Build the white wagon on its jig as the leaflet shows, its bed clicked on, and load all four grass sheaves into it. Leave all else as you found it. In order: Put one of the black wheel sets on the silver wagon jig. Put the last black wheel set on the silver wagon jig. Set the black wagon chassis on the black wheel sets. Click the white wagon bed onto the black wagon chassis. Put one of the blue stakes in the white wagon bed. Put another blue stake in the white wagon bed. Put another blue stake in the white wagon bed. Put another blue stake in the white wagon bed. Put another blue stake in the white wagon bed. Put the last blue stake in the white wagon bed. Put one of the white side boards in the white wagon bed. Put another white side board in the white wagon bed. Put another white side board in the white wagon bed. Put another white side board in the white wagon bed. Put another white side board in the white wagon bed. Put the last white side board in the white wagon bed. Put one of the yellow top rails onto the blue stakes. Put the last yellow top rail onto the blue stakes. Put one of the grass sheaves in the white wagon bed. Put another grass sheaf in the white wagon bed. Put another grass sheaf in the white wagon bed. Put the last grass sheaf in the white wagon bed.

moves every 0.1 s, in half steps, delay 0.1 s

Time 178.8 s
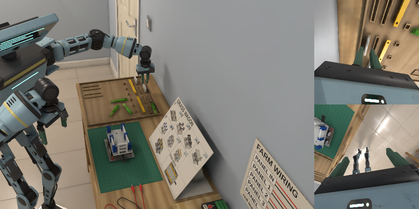C537 R405731495500600500456500410110e347710458 L492795701500600500404500471020e418722701

hold
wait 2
L500504500
L500510500
L500520500e506500495
L500530500e509502492
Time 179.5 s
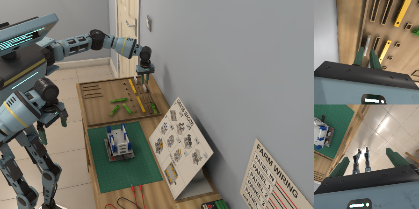C537 R405731495500600500456500410110e347710458 L492797701500600501404500471020e418722701

L501532499
L500528500
L500516500
L500508500
hold
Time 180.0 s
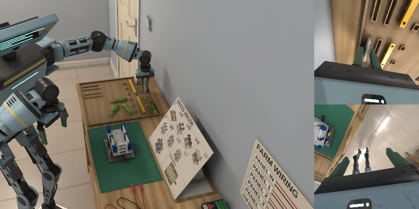C537 R405731495500600500456500410110e347710458 L492804701500600501404500471020e419724699

hold
L500500497500500500480
hold
L500500500
hold
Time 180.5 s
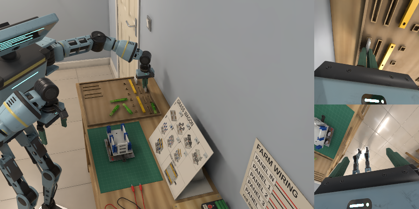C537 R405731495500600500456500410110e347710458 L492804701500600501404500471005e419724699

hold
L500496500
L500490500
L499476499
L497462494
L492448477
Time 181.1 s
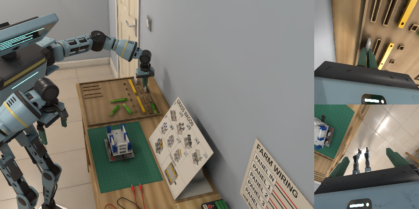C537 R405731495500600500456500410110e347710458 L492801701500600501404500471005e419723700

L487442454
L479446432
L474454414
L471462406
L472466403
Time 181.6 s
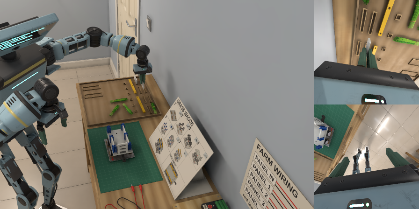C537 R405731495500600500456500410110e347710458 L488787686501600501404501470005e414719704

L470472402e507486493
L470474399e515482486
L470476399
L469480400
L472480400
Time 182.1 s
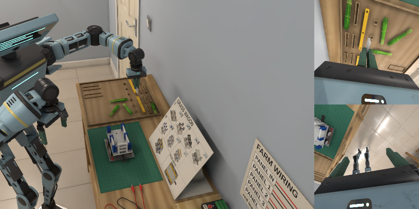C537 R405731495500600500456500410110e348710458 L479779658500600501404501470005e416716702

L472480400
L470482399e532484461
L467484399e534478454
L469484397e537480446
L470486399e535484444
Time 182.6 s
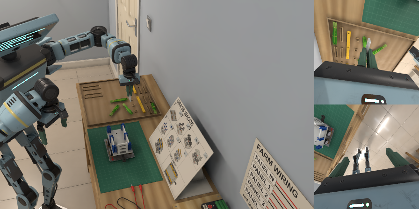C537 R405731495500600500456500410110e348710458 L472774633500600501404500470005e425712691

L469492400e536486439
L470488399e534484432
L470488399e532484426
L469492397
L469496397
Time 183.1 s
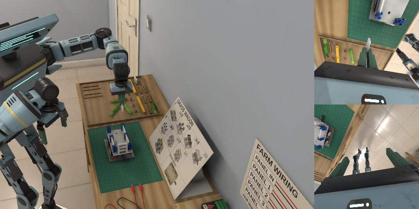C537 R405731495500600500456500410110e348710458 L462770602500600501404500470005e435707673

L470500399
L470504399e518494409
L472514403e512496411
L477524423
L485532446
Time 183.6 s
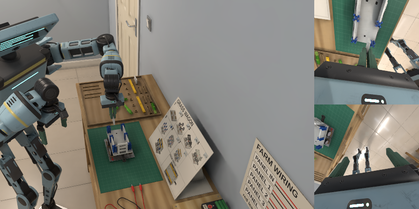C537 R405731495500600500456500410110e348710458 L454771574500600501404500470005e440706649

L492528471
L497516491
L500506500
hold
hold
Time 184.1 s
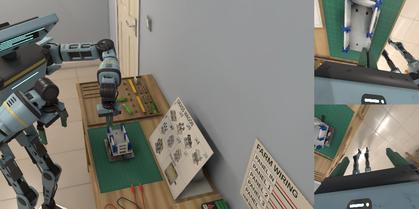C537 R405731495500600500456500410110e347710458 L451777567500600500404500470005e441709641

hold
hold
L500500500
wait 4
L500502500
L500504500
L499506499
L499510499
L500516500
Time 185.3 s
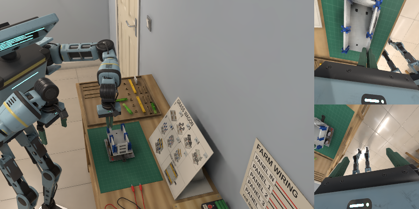C537 R405731495500600500456500410110e347710458 L451778566500600500404500470005e441709641

L500520500
L500522500
L500526500
L500528500
L500526500
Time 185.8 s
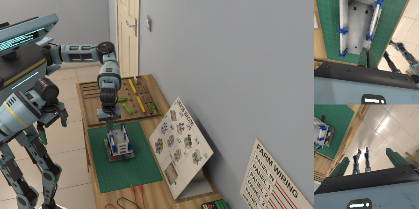C537 R405731495500600500456500410110e347710458 L451784566500600500404500471005e441712641

L500522500
L500516500e500500494
L500508500
L500502500
hold
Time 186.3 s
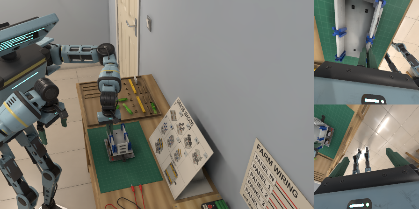C537 R405731495500600500456500410110e347710458 L451789566500600500404500471005e441714640

hold
hold
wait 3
L500500500500500500511
hold
hold
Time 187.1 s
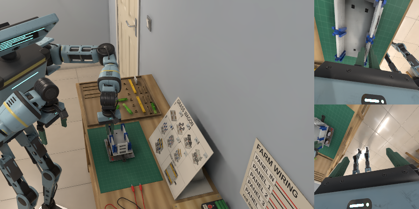C537 R405731495500600500456500410110e347710458 L451789566500600500404500471016e441714640

hold
L500498500
L500494500
L500480503
L501462507
L504452521
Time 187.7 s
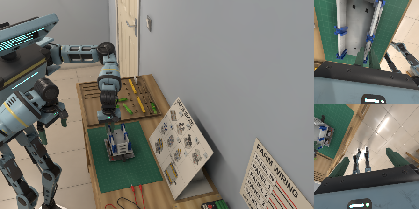C537 R405731495500600500456500410110e347710458 L451786567500600500404500470016e441713641

L507450548
L512458574
L514470594e486482587
L514484602501500501504
L515492607
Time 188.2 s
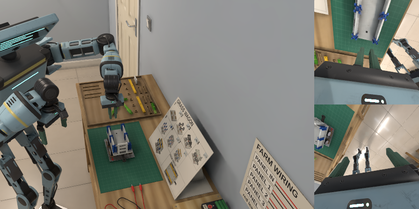C537 R405731495500600500456500410110e347710458 L454775582501600500404500471016e439708657

L515496607
L515500607e464506590
L517502605e458504587
L517504605
L515506607
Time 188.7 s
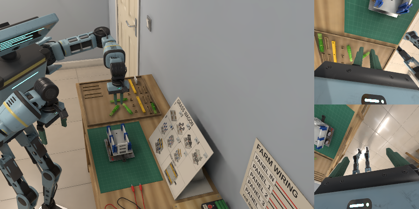C537 R405731495500600500456500410110e347710458 L458774612500600500404500471020e430709683

L517506605
L517508605
L515510607
L515510607
L517510605
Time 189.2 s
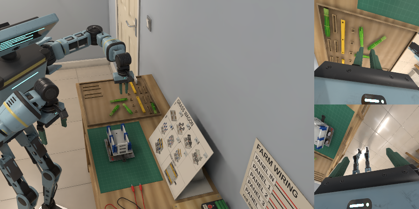C537 R405731495500600500456500410110e347710458 L463777644500600500404500471020e416715702

L517512605
L517514605
L517514605
L516514604
L516516604
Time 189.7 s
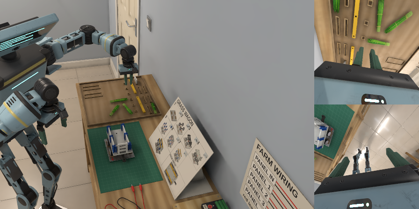C537 R405731495500600500456500410110e347710458 L468780674500600500404500471020e404720712

L516518604
L517520602
L517522605
L517522602
L516526601
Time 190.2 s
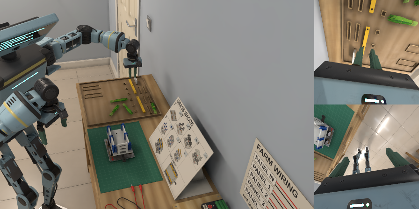C537 R405731495500600500456500410110e347710458 L473786703499600500404500471020e398721716

L516532592500500497500
L513538581
L508534558
L506522530
L503510511
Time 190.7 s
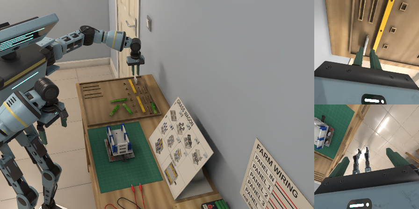C537 R405731495500600500456500410110e347710458 L476794724500600500404500471020e401722714

L500504503
hold
hold
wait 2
L501504499
L501510499
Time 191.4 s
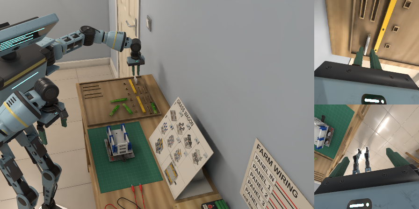C537 R405731495500600500456500410110e347710458 L476795725500600501404501471020e402722713

L499522499
L499532499
L500532500
L500528500
L500518500
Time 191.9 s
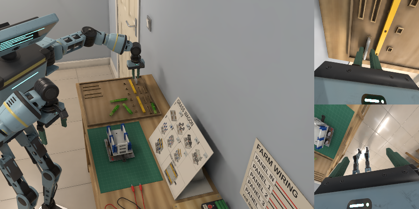C537 R405731495500600500456500410110e347710458 L476801725500600501404501471020e403723712

L500508500
hold
L500500500
L500500500500500500480
hold
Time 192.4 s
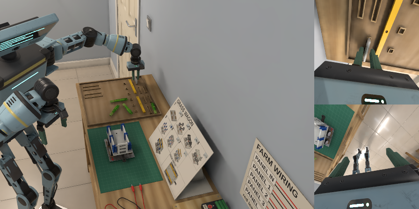C537 R405731495500600500456500410110e347710458 L476804725500600501404501471019e404723712

L500500500
hold
hold
L500496500
L500490500
L500476497500498500500
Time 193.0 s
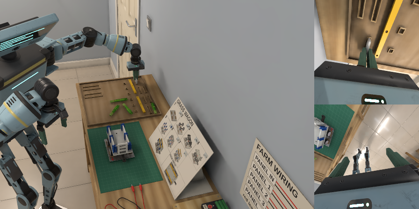C537 R405731495500600500456500410110e347710458 L476804725500600501404501471005e404723712

L499464493500496500500
L496452476499490501500
L494444456499482501500
L493446432500476500500
L488454415500472500500
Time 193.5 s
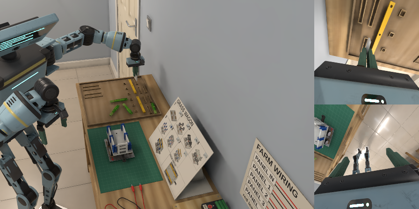C537 R405731495500600500456500410110e347710458 L475793719500600500407500463005e400722714

L487462405499470501500
L487470402499470501500
L489474401499470501500
L489476398499470501500
L489478398499470501500
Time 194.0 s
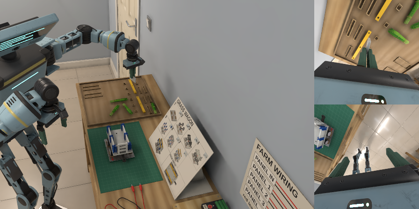C537 R405731495500600500456500410110e348710458 L472782694501600501421501439005e398721715

L487478399499468501500
L487480399500468500500
L487482399500470500500
L489482398499470501500e542490471
L489484398499470501500e546484464
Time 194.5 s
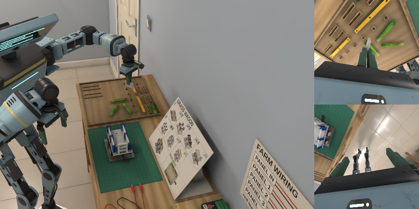C537 R405731495500600500456500410110e348710458 L469776665501600501442501418005e406720710

L489484398500470500500
L487488399500470500500
L487488399500468500500
L487488396499468501500
L487488396499470501500e550484439
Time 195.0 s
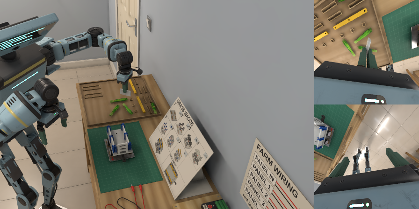C537 R405731495500600500456500410110e347710458 L465772637500600501469501405005e420717698

L489490398499470499500e549482432
L489492398499470499500e544486430
L487494396500470500500
L486498398500470500500
L487500396499470499500
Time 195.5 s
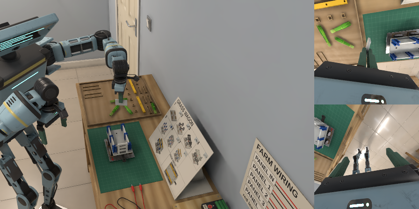C537 R405731495500600500456500410110e347710458 L461770608500600501497501400005e433713679

L489506398499470499500
L489512403500470500500e524496414
L491526423499474501500
L493532446497482500500
L497528473499490499500
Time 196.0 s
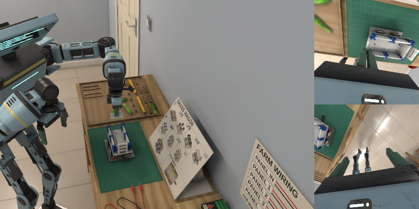C537 R405731495500600500456500410110e347710458 L458773582500600501525501403005e440713656

L500514492
L500508500
hold
L500500500
hold
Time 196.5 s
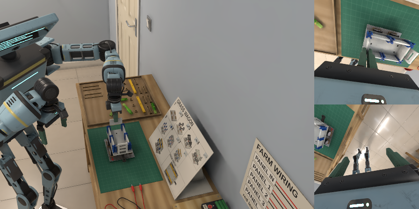C537 R405731495500600500456500410110e347710458 L458777578501600500529500404005e441715653

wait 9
L500502500
L500504500
L500506500
L500510500
L499516499
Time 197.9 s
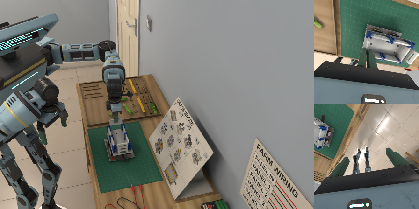C537 R405731495500600500456500410110e347710458 L458778578501600500529500404005e441716653

L499520499
L500522500
L501526501
L500528500
L500526500
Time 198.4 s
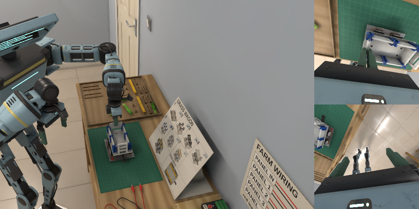C537 R405731495500600500456500410110e347710458 L458784578501600501529500404005e441719652

L500522500
L500516500
L500508500
hold
hold
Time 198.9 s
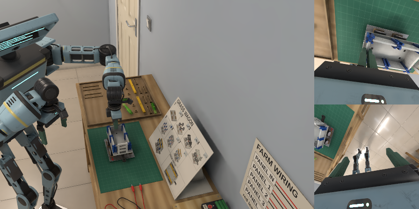C537 R405731495500600500456500410110e347710458 L457789578501600500529500404005e441721652

hold
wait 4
L500500500500498500511
hold
L500502500500500500500
Le501492499
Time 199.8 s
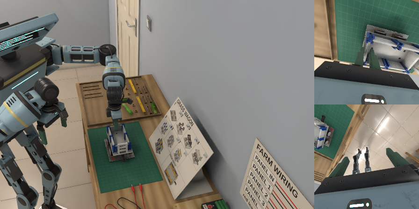C537 R405731495500600500456500410110e347710458 L457789578501600500530500405016e441721652

L500498500
L500492500
L501480501500502500500
L501464504500504500500
L504452513500510500500
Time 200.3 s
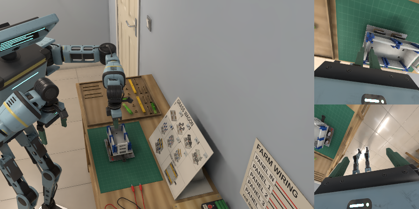C537 R405731495500600500456500410110e348710458 L458786578501600500529500404016e441719652

L509450527500522500500
L516458543500530500500
L522472559501534501500
L525486567501536501514
L528494570500538500500e484496553
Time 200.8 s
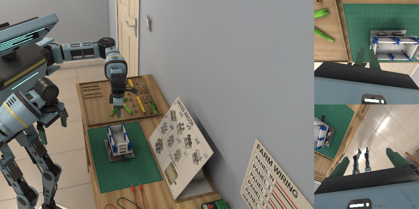C537 R405731495500600500456500410110e348710458 L462775589500600500504500400016e439715661

L526502571500538500500e480496557
L526506571500538500500
L526510571500538500500
L528512570500536500500
L528514570500536500500
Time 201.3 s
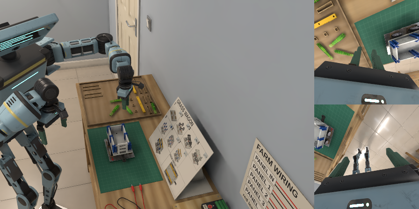C537 R405731495500600500456500410110e347710458 L469776609500600500468500405030e434716676

L526516571501538501500
L526518571503538500500
L526520571501538499500e479502533
L525522570500538500500
L525522567500538500500
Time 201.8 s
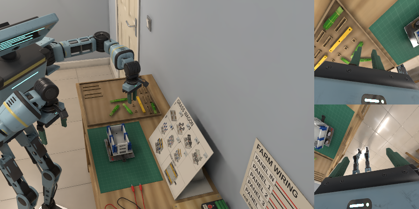C537 R405731495500600500456500410110e347710458 L477781629500600500437500423030e429718687

L525526567500538500500
L528528567500536500500
L526530566500536500500
L522534564501538499500
L521538557500536497500
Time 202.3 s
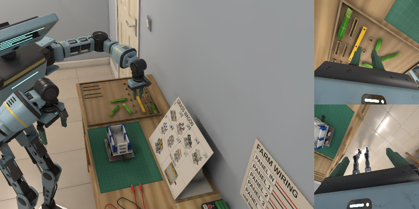C537 R405731495500600500456500410110e347710458 L483788646499600500415500447030e424721693

L519542546500532500500
L513536531500524500500
L507524516500514500500
L503512506
hold
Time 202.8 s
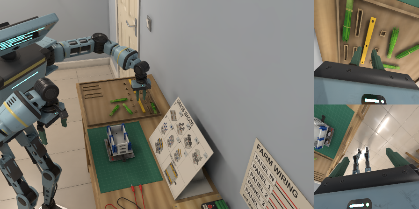C537 R405731495500600500456500410110e347710458 L487798657500600500404500470030e423724694

hold
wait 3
L500504500
L500510500
L500524500e504500496
L500534500
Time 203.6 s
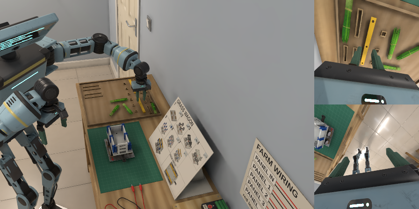C537 R405731495500600500456500410110e347710458 L487799657500600500405500470030e423725694

L501534499
L500528500
L500520500
L500510500
hold
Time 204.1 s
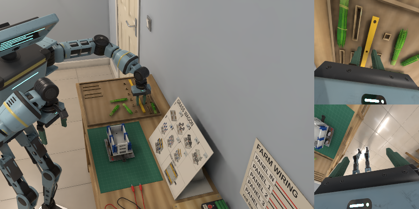C537 R405731495500600500456500410110e348710458 L488807657500600500405500470030e425726692

hold
L500500500500500500470
hold
hold
hold
